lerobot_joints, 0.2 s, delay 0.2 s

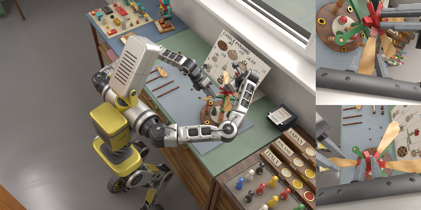R joints 93 45 -74 69 117 -91 -59, 535 -209 286, 2 58 -82, 100 -4 0, 14. L joints 99 4 -86 87 87 -57 81, 448 -182 266, 24 -60 -77, -17 -80 57, 36. Torso joints 355. Base. Camera -423 -808 1508, 39 49 -78, 75 -66 -4
{"right_j1.pos": 93.3, "right_j2.pos": 45.3, "right_j3.pos": -73.6, "right_j4.pos": 69.3, "right_j5.pos": 116.7, "right_j6.pos": -91.1, "right_j7.pos": -58.7, "right_grip.pos": 12, "left_j1.pos": 98.9, "left_j2.pos": 4.1, "left_j3.pos": -85.8, "left_j4.pos": 86.5, "left_j5.pos": 86.9, "left_j6.pos": -56.9, "left_j7.pos": 81.2, "left_grip.pos": 33, "t1.pos": 355.0, "forward.pos": 0.0, "left.pos": 0.0, "turn_left.pos": 0.0}

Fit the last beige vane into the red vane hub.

{"right_j1.pos": 93.1, "right_j2.pos": 45.3, "right_j3.pos": -73.8, "right_j4.pos": 69.4, "right_j5.pos": 116.5, "right_j6.pos": -90.8, "right_j7.pos": -58.7, "right_grip.pos": 12, "left_j1.pos": 103.2, "left_j2.pos": -3.6, "left_j3.pos": -89.3, "left_j4.pos": 85.4, "left_j5.pos": 76.2, "left_j6.pos": -60.0, "left_j7.pos": 107.7, "left_grip.pos": 23, "t1.pos": 354.8, "forward.pos": 0.0, "left.pos": 0.0, "turn_left.pos": 0.0}
